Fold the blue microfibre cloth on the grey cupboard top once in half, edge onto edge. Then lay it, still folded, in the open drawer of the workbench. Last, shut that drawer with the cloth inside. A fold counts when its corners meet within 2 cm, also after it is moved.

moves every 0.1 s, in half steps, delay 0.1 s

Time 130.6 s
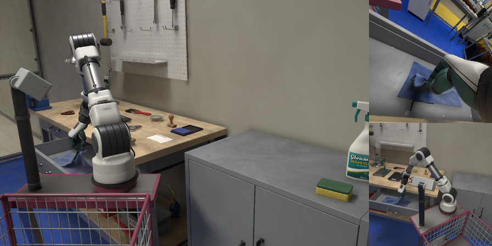C516 R363638636513599510412516456000t516542622i516557624m506545563r490543556e396509587

R503502501
R499516498
R497528495
R495536489
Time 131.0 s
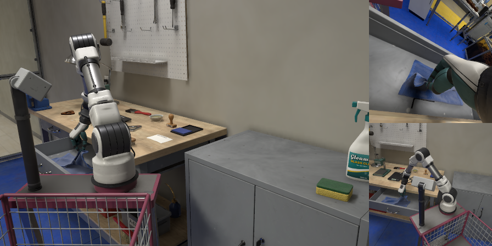C516 R363640637514598511412517456000t516542622i516557624m506545563r490543556e395510588

R492540484501500502500
R487542480500502504500
R483540475501506506500
R477536472499506507500
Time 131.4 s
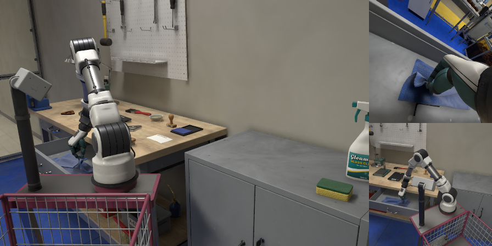C516 R361648634512599511412516456000t516542622i516557624m506545563r490543556e394514592

R473528469496506509500
R470524468495506512500
R472520467496504513500
R473514469497504511500
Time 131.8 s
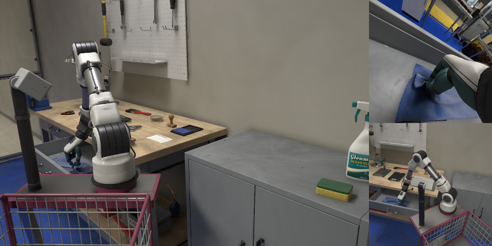C516 R355656627505600508408508461000t516542622i516557624m506545563r490543556e394518596

R476508474497504508500
R477506476497506508500
R477504478497506508500
R486500485
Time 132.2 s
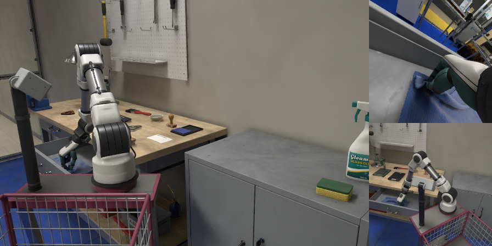C516 R349658622499600505407501464000t516542622i516557624m506545563r490543556e396519599

hold
hold
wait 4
R509480509502498495500
R519462520505496488500
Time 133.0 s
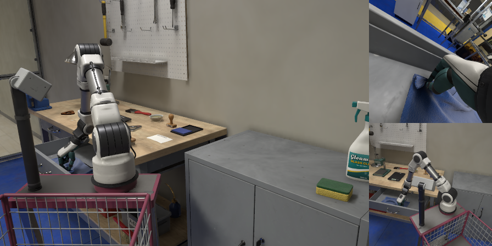C516 R348658621498600505407500465000t516542622i516557624m506545563r490543556e396520599

R528446528507496483500
R533440535508496480500
R536442540509494478500
R536450540508494476500
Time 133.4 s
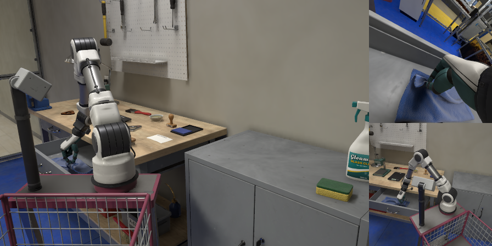C516 R354649627508599509408511462000t516542622i516557624m506545563r490543556e394513591

R529460535507496478500
R522468525505496484500
R513484512
R504498503
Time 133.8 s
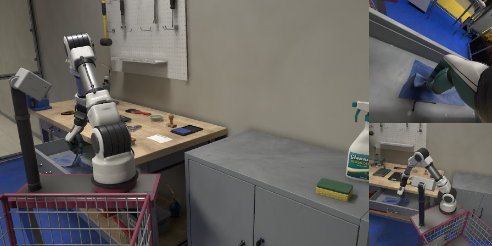C516 R361640634522596514412526460000t516542622i516557624m506545563r490543556e391509584

R498512496502502495500
R496522493503502492500
R492532488504502491500
R487540484508504489500
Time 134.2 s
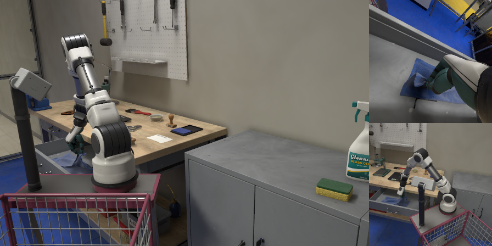C516 R361642635526595515413530460000t516542622i516557624m506545563r490543556e388510584

R481544476509504487500
R478538475509504487500
R477532473508504489500
R476528474506506490500
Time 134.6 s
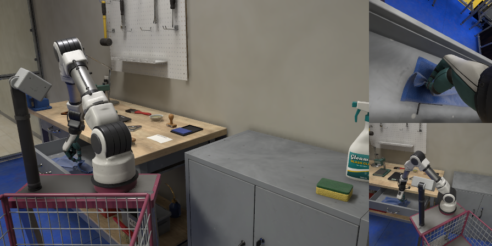C516 R358651631535592519415539465000t516542622i516556624m506545563r490543556e380514583

R477520476504506491500
R477516476503506492500
R486508485
hold
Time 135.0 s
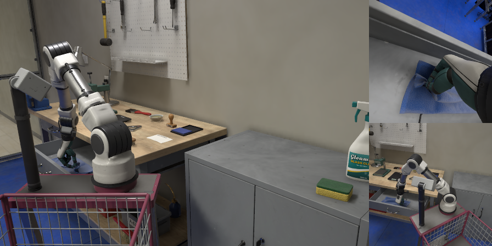C516 R353657626542589520417546469000t516542623i516556624m506545563r490543556e372518579

hold
hold
R501498497502500499500
hold
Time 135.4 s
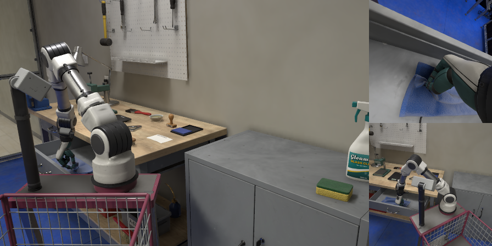C516 R353657626542588520417547470000t516542623i516556624m506545563r490543556e371518578

Rt502516493i503483493m500500501
Rt501503498i501495498m500501503r500499504
Rt500488501i499508501m500497507r500499505
Rt499483502i498513502m500497508r500497507
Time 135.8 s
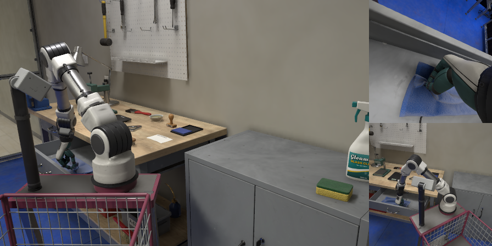C516 R353657625543588521417547470000t516540623i517557624m506545565r490542558e370518578

Rt499482502i498515502m500499507r500498507
Rt499491501i499508501m500501504
Rt500497500i500502500
Rm500500501
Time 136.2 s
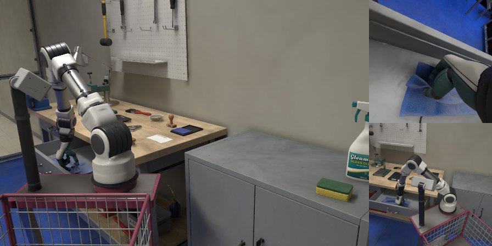C516 R353657625543588521417547470019t515523624i515571626m506543573r490540566e370518578

Rm500500501
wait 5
R497496495496500509500
R493494490490500525500e570486554
R493492486486500539500e603486575
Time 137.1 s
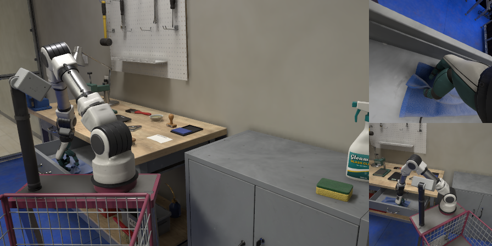C516 R352657625541589520416545470019t515523624i515571626m506543574r490540566e372518579

R492490484483500542500e609494577
R490486485485502541500e596500565
R490480489488506533500e576502544
R489470497490512525500
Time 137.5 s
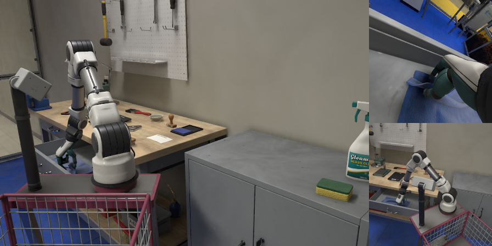C516 R349656622514598510407517467019t515523624i515571626m506543574r490540566e392516593

R490462503491518513500
R491458509493528504500
R489460514495536496500
R490466516498540492500
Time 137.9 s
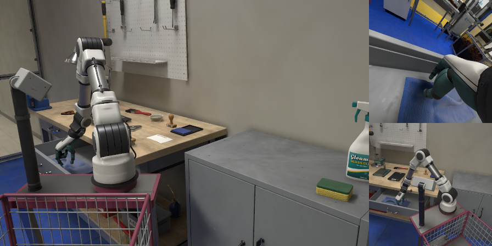C516 R347649622504600503402505479019t515523624i515571626m506543574r490540566e400513594

R489466519498542492500
R493472517499534494500
hold
R498494501500506500500
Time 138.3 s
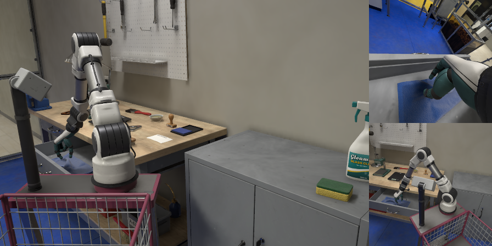C516 R345643626510600499401510507019t515523624i515571626m506543574r490540566e398508587

R499498498500502500500
hold
hold
R485498514500502500500t500498500i500502500
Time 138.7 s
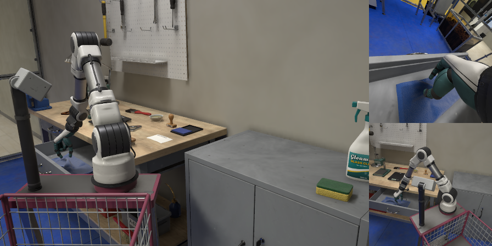C516 R345642626510599499401510509019t515523624i515571626m506543574r490540566e398508586

R466500531500506500500
R444504549501510502500
R434508560501514502500
R432512561502514504500
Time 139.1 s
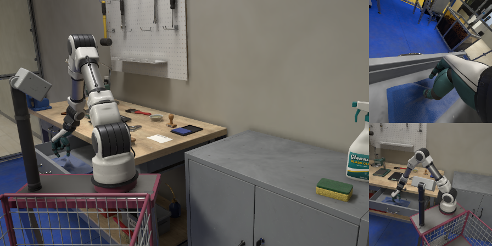C516 R339643633510600498401510513021t515521624i515572626m506543574r490540566e393511588

R435514558503512505500
R439520556503510505500
R444524553501508506500
R451522545501506506500
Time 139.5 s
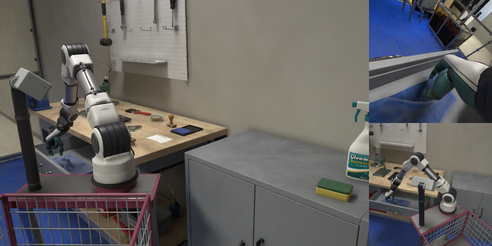C516 R325647646507600498403507522022t515521624i515573626m506543574r490540566e384520593

R462516535503506505500
R478506518
R492500506
hold
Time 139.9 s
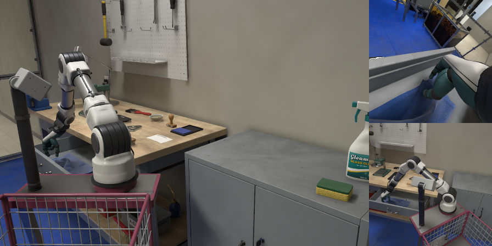C516 R317651653504600498403504526022t515521624i515573626m506543574r490540566e379528597

hold
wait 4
R502498499
hold
hold
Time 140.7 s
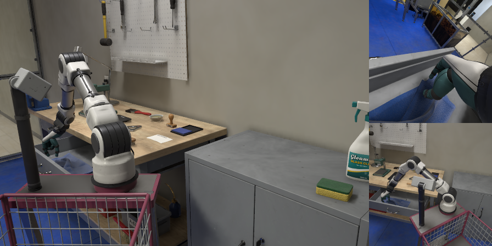C516 R317651654504600499403504526022t515521624i515573626m506543574r490540566e379528597

hold
R496510505498496505500
R491524509495490512500
R490534512494488514500
R489530510494488514500
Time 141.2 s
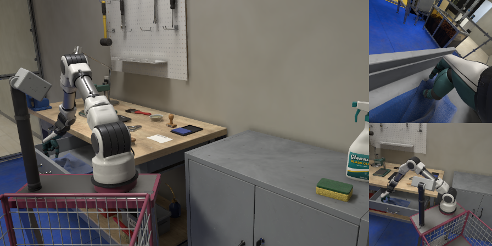C516 R316654655500600497403501523022t515521624i515573626m506543574r490540566e380532601

R493528508496492509500
R497522504
R497520499e505520515
R500516500
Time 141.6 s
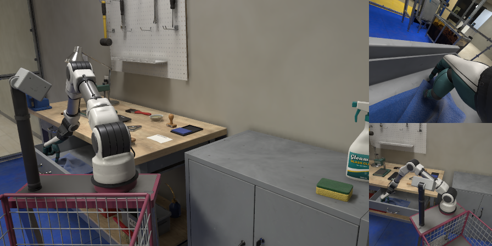C516 R314660656494600494402495517022t515521624i515573626m506543574r490540566e382539607

R502510499
hold
hold
hold
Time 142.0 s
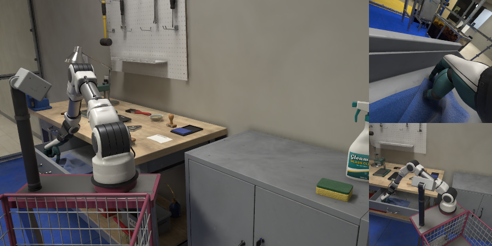C516 R314663657494600494402495517022t515521624i515573626m506543574r490540566e383541609

R499500498t500505500i500494500
R499504498
Rt500505500i500493500
Rt500504500i500493500
Rt500504500i500493500
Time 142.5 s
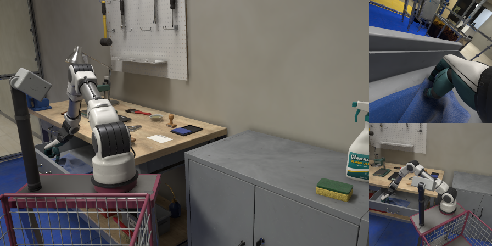C516 R314664657494600494402495517014t515525624i515566626m506543574r490540566e383542609

Rt500504500i500493500
Rt500505500i501493500
Rt500505500i501493500
Rt500505500i501493499
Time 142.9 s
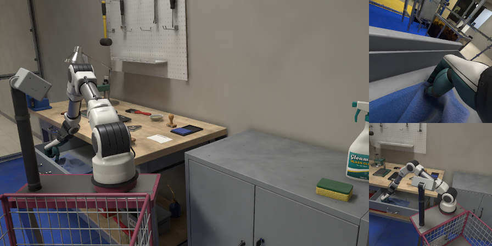C516 R314664657494600494402495517006t515529625i516557626m506543574r490540566e383541609

Rt500506500i501492499
Rt500506499i501493498
Rt500502499i501493498
Rt501513496i502489496m500500499r500501499
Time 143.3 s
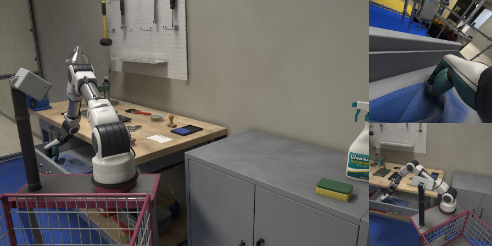C516 R314663657494600494402495517000t515532625i517551625m506543574r490540566e383541609

Rt503525492i504479491m500500497r500500497
Rt504533487i506472485
Rm500500497r500500497
Rt504532487m500500497r500500497
R501496497i506471484m500500497r500500497
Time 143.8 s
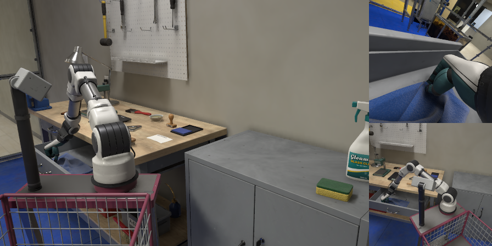C516 R314664657494600494402495517000t515534625i517550625m506544571r490540563e383542609

R501484497m500500497r500500497
R500470500500502500500m500500497r500501497
R497460504501510497500m500500497r500501497
R496456509502518495500m500500497
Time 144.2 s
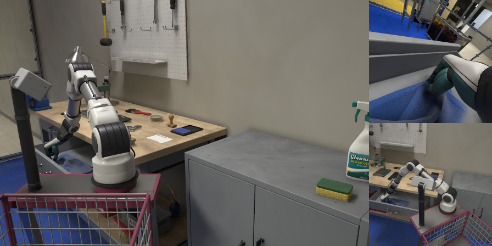C516 R314661657494600494402495518000t515535625i517550625m506544567r490540559e383539608

R495456516504530494500m500500497r500501498
R494460519503536492500m500501498
R495472512502526495500r500501499
Rm500501499r500501499
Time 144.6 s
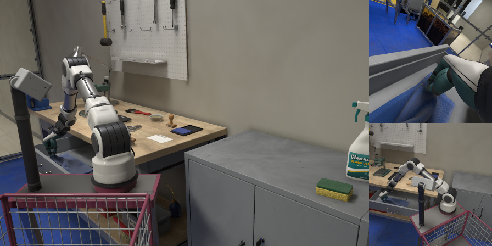C516 R313653660497600496406498534000t514535625i517550625m506544564r490542557e379533601

R503496501502502499500
hold
hold
hold
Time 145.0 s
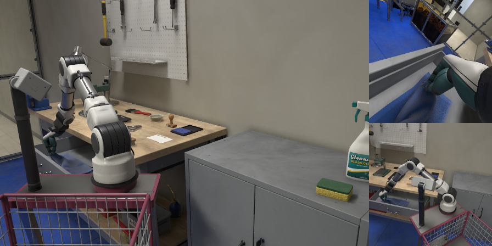C516 R313651661498600497409500541000t514535625i517550625m506545563r490543556e378532600

R490498507502508499500
R480500517502518499500
R475500522502522499500
R476498523504522498500
R473498523504522498500
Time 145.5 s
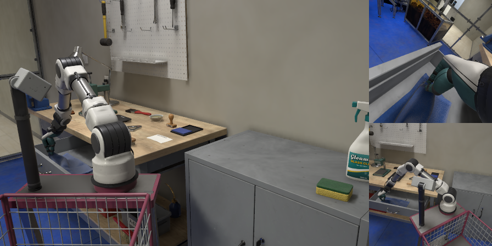C516 R309652664499600498413500550000t514535625i517550625m506545563r490543556e374533598

R472502521504524498500
R477508516504522498500
R480510510503518501500
R487512505503514501500
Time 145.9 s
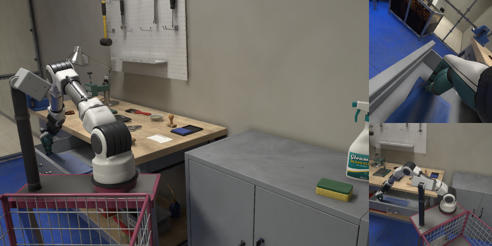C516 R304653669500600500422500563000t514535624i517550625m506545563r490543556e365538593

R490514503503514501500
R489518501503514501500
R490518498501512502500
hold
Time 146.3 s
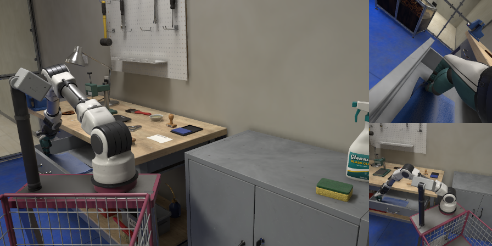C516 R301657670499600501430499571000t514535624i517550625m506545563r490543556e361541592

hold
R500496500502502499500
hold
hold
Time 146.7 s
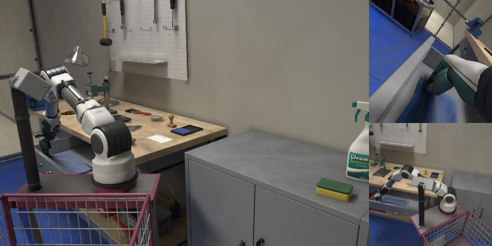C516 R300658670499600501432498573000t514535624i517550625m506545563r490543556e360542592

hold
hold
R501494497t504528488i505473485m500500501
Rt503515494i502488494m500499504r500499503
R501494497t502496499i499513501m500499509r500499505
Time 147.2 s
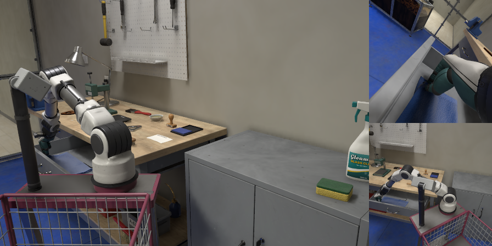C516 R300658670499600501432498573000t514535624i517551625m506545563r490543556e360542592

Rt501486500i498522500m500501508r500496507
Rt502484501i499522500m500500504r500498507
Ri499513499m500500502r500500505
Rt500496500i500503499m500500502r500501503
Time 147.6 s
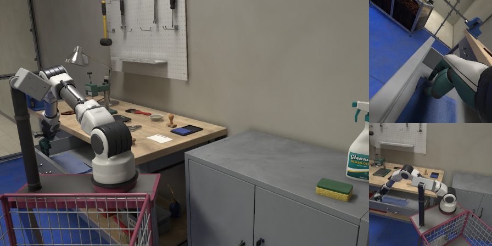C516 R300658670499600501432498573018t515525624i515570626m506545571r490539563e360542591

R502492499i500499500m500499503
R502476499
R503456496498498501500
R513444486497494499500
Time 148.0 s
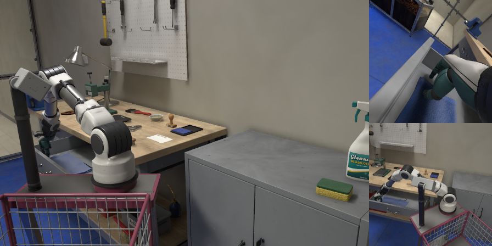C516 R300656670499600501432498573023t515520624i515573625m507543574r490540566e359541590

R528444477498492496500
R544446459496486493500e533440481
R559454448493480490500e541436484
R567458441493476490500e542438481
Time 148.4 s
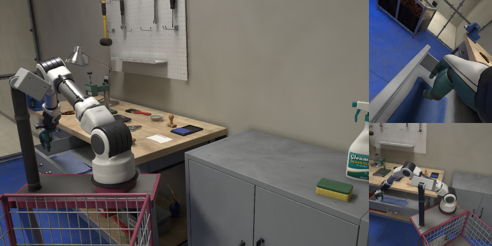C516 R304647666501600500429500570022t515520624i515573625m507543575r490540566e363531585

R564460440491476491500e536444475
R563460443491478491500e536448473
R562462446493478490500e533454472
R552468453493482490500e526462476
